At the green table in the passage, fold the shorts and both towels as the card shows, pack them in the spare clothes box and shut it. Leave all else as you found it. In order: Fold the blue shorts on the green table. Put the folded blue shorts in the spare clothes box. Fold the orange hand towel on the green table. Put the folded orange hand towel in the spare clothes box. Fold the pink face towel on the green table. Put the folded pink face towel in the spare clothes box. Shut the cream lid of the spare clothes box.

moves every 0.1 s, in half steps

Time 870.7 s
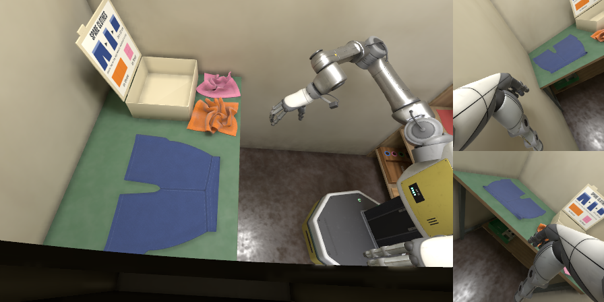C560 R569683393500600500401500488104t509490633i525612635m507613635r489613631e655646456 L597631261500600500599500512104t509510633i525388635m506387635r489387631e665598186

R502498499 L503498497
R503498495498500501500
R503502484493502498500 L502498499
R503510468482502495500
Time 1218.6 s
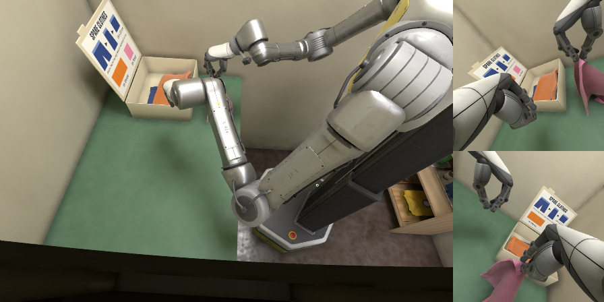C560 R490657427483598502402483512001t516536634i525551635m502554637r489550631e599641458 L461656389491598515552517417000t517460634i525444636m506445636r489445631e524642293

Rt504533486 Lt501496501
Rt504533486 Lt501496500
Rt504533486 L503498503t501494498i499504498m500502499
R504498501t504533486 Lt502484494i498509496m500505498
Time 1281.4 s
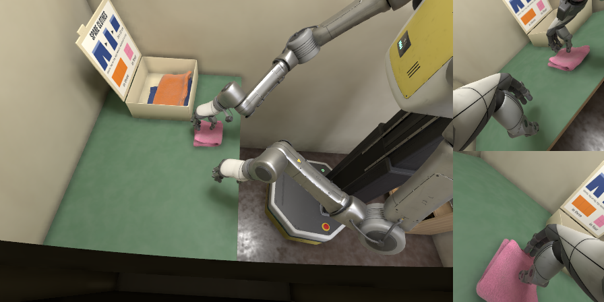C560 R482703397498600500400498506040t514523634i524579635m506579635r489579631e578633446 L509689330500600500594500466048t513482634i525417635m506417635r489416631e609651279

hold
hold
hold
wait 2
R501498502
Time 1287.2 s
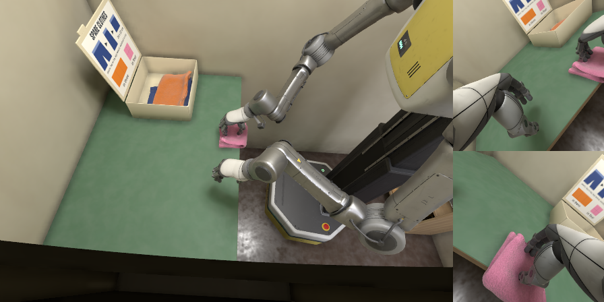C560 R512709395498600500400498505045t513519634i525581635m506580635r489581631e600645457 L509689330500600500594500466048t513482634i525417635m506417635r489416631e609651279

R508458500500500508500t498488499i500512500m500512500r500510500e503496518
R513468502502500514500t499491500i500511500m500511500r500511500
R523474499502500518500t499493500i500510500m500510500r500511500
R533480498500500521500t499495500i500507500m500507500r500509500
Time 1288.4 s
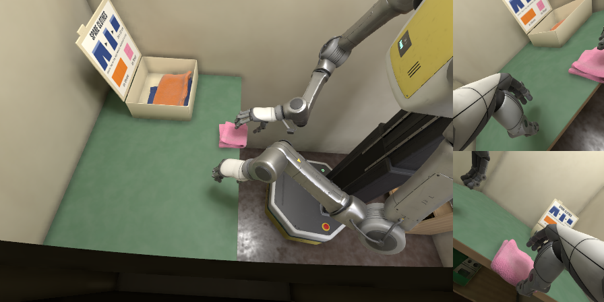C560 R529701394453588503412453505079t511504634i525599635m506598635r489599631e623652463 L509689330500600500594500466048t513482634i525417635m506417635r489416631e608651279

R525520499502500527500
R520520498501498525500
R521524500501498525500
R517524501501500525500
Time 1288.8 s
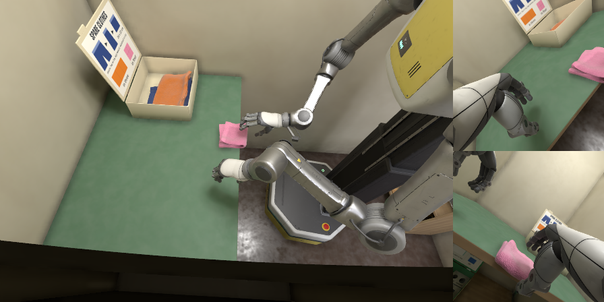C560 R533706394437577504423436504079t511504634i525599635m506598635r489599631e626653461 L509689330500600500594500466048t513482634i525417635m506417635r489416631e608651279

R513524500501500523500
R508524500500500521500
R504524499500500521500
R500526500502500520500
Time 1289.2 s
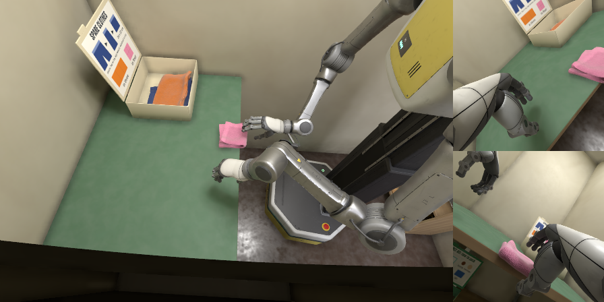C560 R534711394424565504435424504079t511504634i525599635m506598635r489599631e625654456 L509689330500600500594500466048t513482634i525417635m506417635r489416631e608651279

R494526502502500518500
R492524502500500515500
R496516501500500508500
hold
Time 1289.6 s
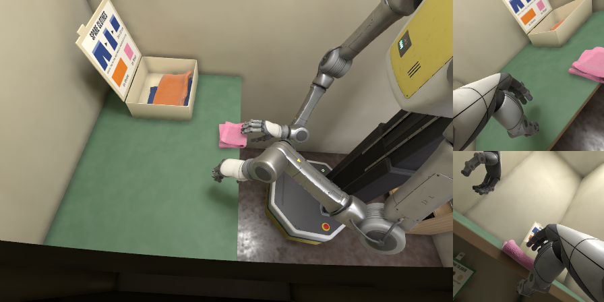C560 R532715394417556505444417503079t511504634i525599635m506598635r489599631e621655449 L509689330500600500594500466048t513482634i525417635m506417635r489416631e608651279

R503498501500500500500
R503498501
Rt500503500i500498500m500499500r500499500
R494502500501500504500t501506500i500495500m500495500r500495500
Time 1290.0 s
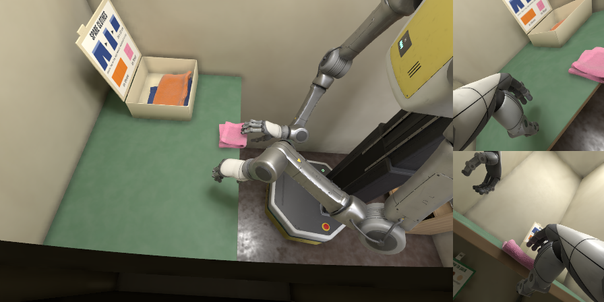C560 R532715394417556505444417503078t511504634i525598635m506598635r489599631e621655449 L509689330500600500594500466048t513482634i525417635m506417635r489416631e608651279

R488506502500500508500t501507500i500495500
R484506501500500508500t501506500i500495500m500495500r500495500
R482504503500500508500t501505500i500495500m500495500r500495500
R484502503501500510500t501505500i500495500m500495500r500495500
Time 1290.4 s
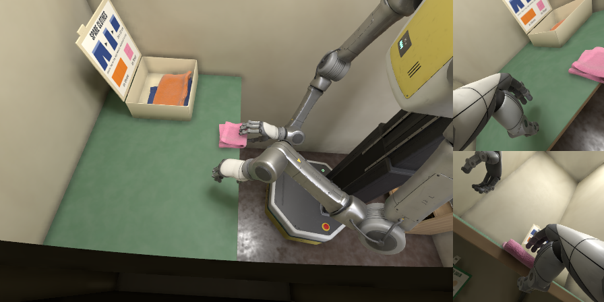C560 R528717394414550505450414503064t512511634i525592635m506592635r489593631e617655444 L509689330500600500594500466048t513482634i525417635m506417635r489416631e608651279

R488500502501500510500t501504500i500495500m500495500r500495500
R490498501499500509500t501504500i500495500m500495500r500495500
R490496503500500508500t501504500i500495500m500495500r500495500
R494494502i500495500m500495500r500495500
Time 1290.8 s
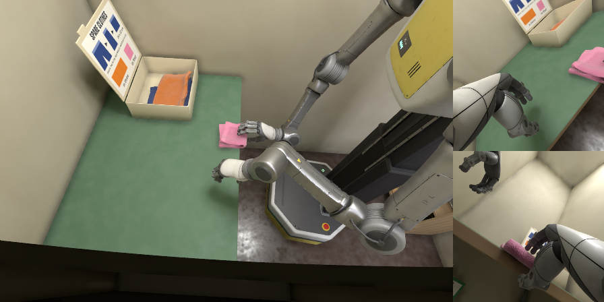C560 R525716394410544505456410502053t513517633i525586635m506586635r489587631e614654439 L509689330500600500594500466048t513482634i525417635m506417635r489416631e608651279

R497494503501500504500t500503501i500495500m500495500r500495500
R499492503t500503501i500495500m500495500r500495500
R501490502t501504500i500495500m500495500r500495500
R503490501498502501500t501504500i500495500m500495500r500495500
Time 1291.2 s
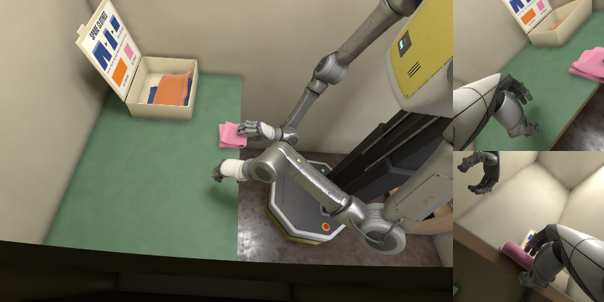C560 R525715395410542505458409502043t514520634i525580635m506580635r489580631e614654439 L509689330500600500594500466048t513482634i525417635m506417635r489416631e608651279

R505492503t501505500i500495500m500495500r500495500
R504492501i500495500m500495500r500495500
R503492501t501504500i500495500m500495500r500495500
R503492501t501504500i500495500m500495500r500495500
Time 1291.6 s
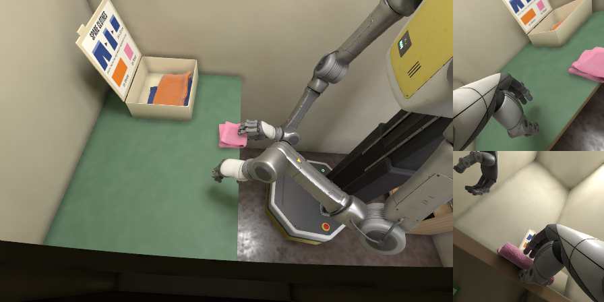C560 R525713395410542505458409503032t514525634i525573635m506573635r489574631e614654441 L509689330500600500594500466048t513482634i525417635m506417635r489416631e609651279

R505494503t501505500i500495500m500495500r500495500
R505494503t501504500i500495500m500495500r500495500
R504494501t501505500i500495500m500495500r500495500
R503494501t501505500i500495500m500495500r500495500
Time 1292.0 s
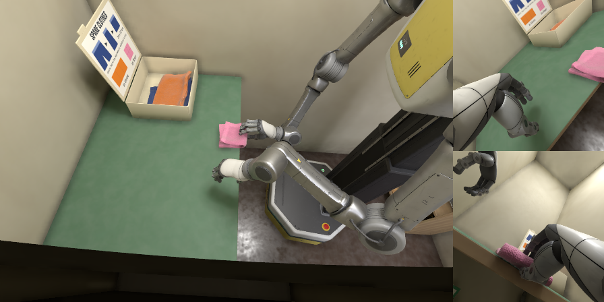C560 R525712395410542505458409503021t515530634i525567635m506567635r489568631e615654442 L509689330500600500594500466048t513482634i525417635m506417635r489416631e608651279

R503496501i500495500m500495500r500495500
R503496501501500497500t501505500i500495500m500495500r500495500
R504496501t501505500i500494500m500495500r500495500
R505496503499498498500t501505500i500494500m500494500r500495500
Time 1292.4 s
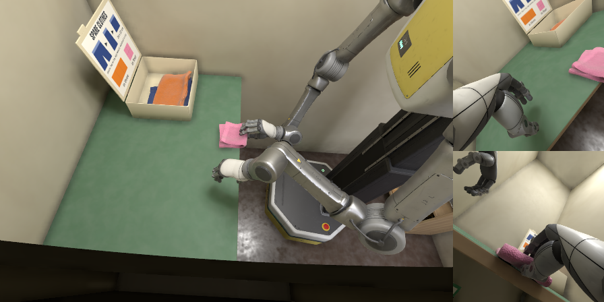C560 R526712395410544506457410502013t516534635i525563636m506563636r489563632e615654444 L509689330500600500594500466048t513482634i525417635m506417635r489416631e608651279

Rt501506499i500493499m500494499r500494500
R503498501499500498500t501505500i500492499m500493499r500494500
R502496499499500496500t501503499i499491498m500492498r500494500
R501494502i499491498m500492499r500494499
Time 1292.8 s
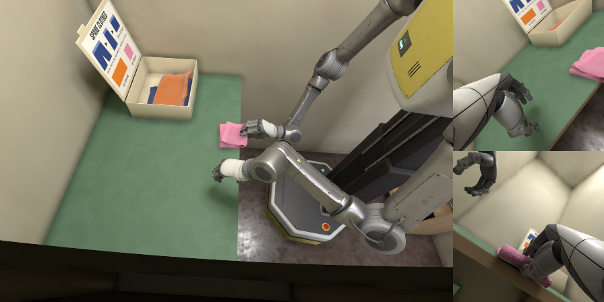C560 R526712395411546505455411503010t515533636i526558637m507558637r489556632e616654446 L509689330500600500594500466048t513482634i525417635m506417635r489416631e608651279

R501494502499500498500t501507498i499495498m500497498
Rt502520495i497491497m499495497
Rt504532490i496486494m499493495
Rt505541484i495481491m499489494
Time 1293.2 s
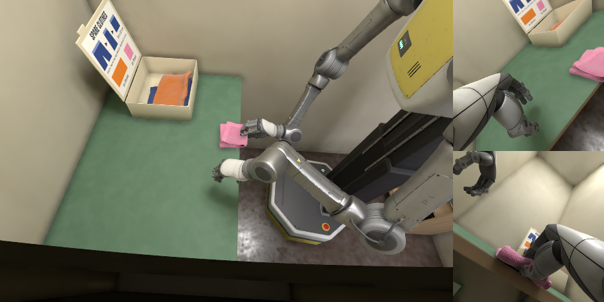C560 R526711395412546505454411503008t515531636i525555636m506557636r489553632e616654447 L509689330500600500594500466048t513482634i525417635m506417635r489416631e608651279

Rt505540484
Rt505540483m499488494
Rt505539484
R501490502499500498500t505538483
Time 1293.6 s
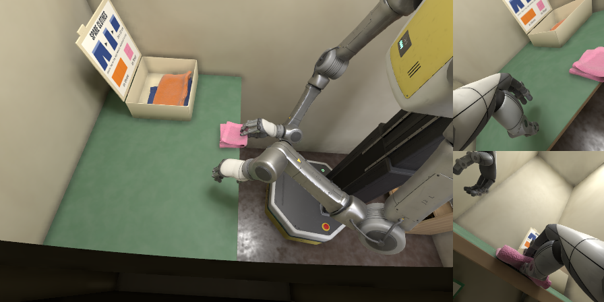C560 R526711395412546505454411503006t516535635i525557636m505557637r489554632e616654447 L509689330500600500594500466048t513482634i525417635m506417635r489416631e608651279

R501474502500500494500t505538483
R499462503499500490500t505538483i495478490
R498456501498500488500t505538483
R496452501498500488500t505538483i495478490
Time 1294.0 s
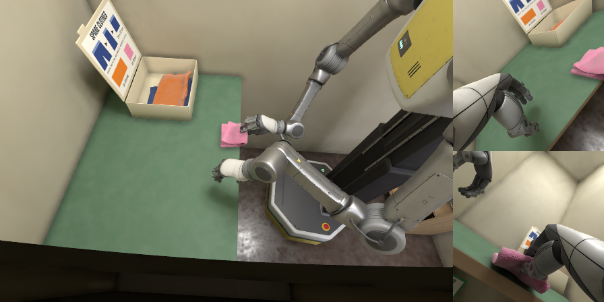C560 R525705395415553505447415503006t516535635i524557636m505557637r489554632e618653455 L509689330500600500594500466048t513482634i525417635m506417635r489416631e608651279

R494450502499502490500t505538484e503490537
R492448502499502490500t505538484
R488446502498500488500t505538483
R484444503498502488500t505538483
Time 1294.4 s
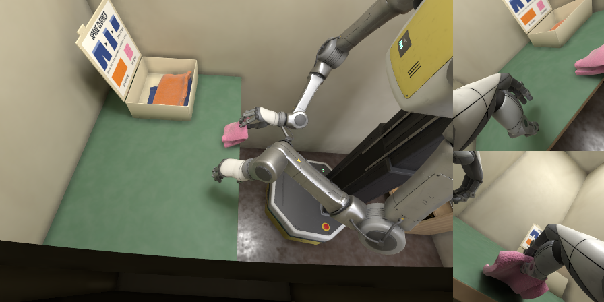C560 R523694396421561505439421504006t516535635i525557636m505557637r489554632e619651462 L509689330500600500594500466048t513482634i525417635m506417635r489416631e608651279

R482444502498502488500t505538483
R480444502500502487500t505538483
R476444503501502489500t505538483
R474446504499502490500t505538483e482492508
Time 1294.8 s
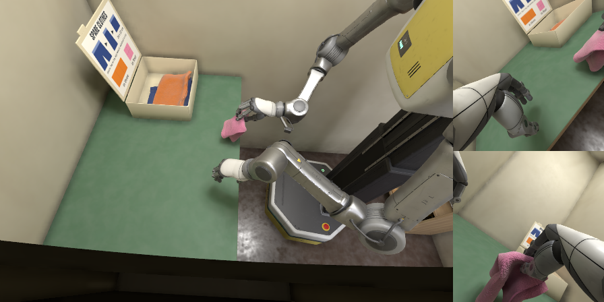C560 R518682396428569506432427505006t516535635i525557636m505557636r489554632e619650464 L509689330500600500594500466048t513482634i525417635m506417635r489416631e608651279

R472446505499502490500t505538483
R472446505498502488500t505538483
R470448505498502488500t505538483
R470450505499500490500t505538483e466488500
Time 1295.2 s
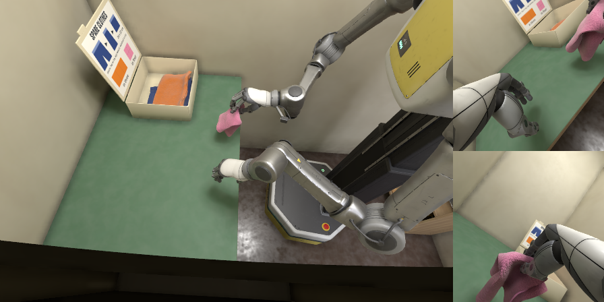C560 R512672397434575506425434507006t516535635i525556636m505557636r489553632e614649465 L509689330500600500594500466048t513482634i525417635m506417635r489416631e608651279

R468452504499502490500t505538483e462486499
R468456506498502488500t505538483
R468458506498502488500t505539483
R468460506498502488500t505539483
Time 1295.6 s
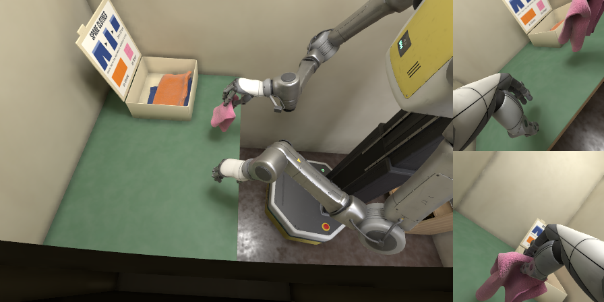C560 R505662398441581505420441508006t516535635i525556636m505557636r489553632e606646464 L509689330500600500594500466048t513482634i525417635m506417635r489416631e609651279

R470462503500502487500t505539483
R470466505499500490500t505539483
R470470505499500490500t505539483m501488494e460480498
R478476505500502492500t505539483e466482498
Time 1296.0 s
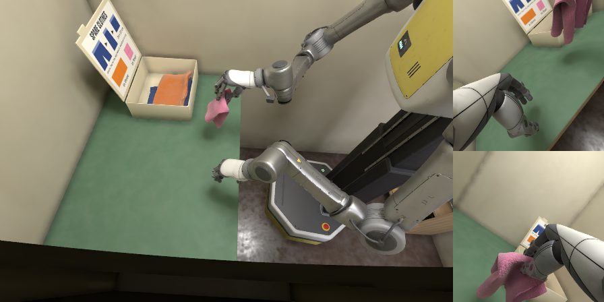C560 R498656399449586505415448509006t516535635i525556636m505557636r489553632e598642463 L509689330500600500594500466048t513482634i525417635m506417635r489416631e609651279

R490486503t505539483
Rt505539483
Rt505539483
Rt505539483
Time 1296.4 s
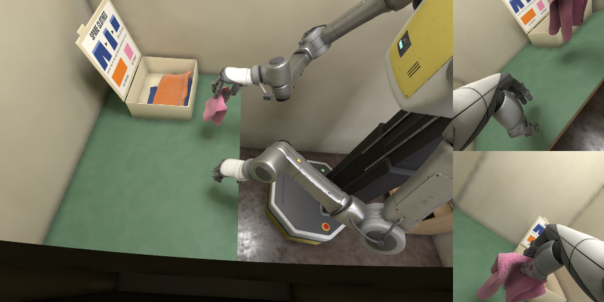C560 R496654399450586505414450510006t516535635i525556636m507557636r489553632e596641463 L509689330500600500594500466048t513482634i525417635m506417635r489416631e609651279

Rt505539483
Rt505539483
Rt505539483
Rt505539483
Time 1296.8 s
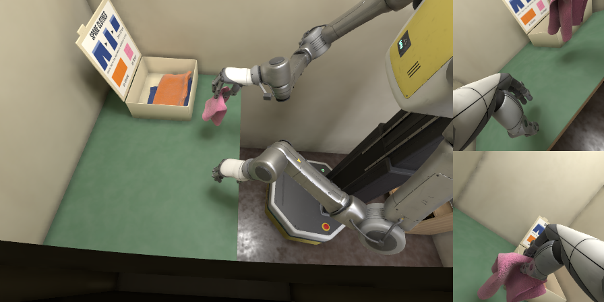C560 R496654399450586505414450510006t516535635i525556636m507557636r489553632e596641463 L509689330500600500594500466048t513482634i525417635m506417635r489416631e609651279

Rt505539483
Rt505539483
Rt505539483
Rt505539483
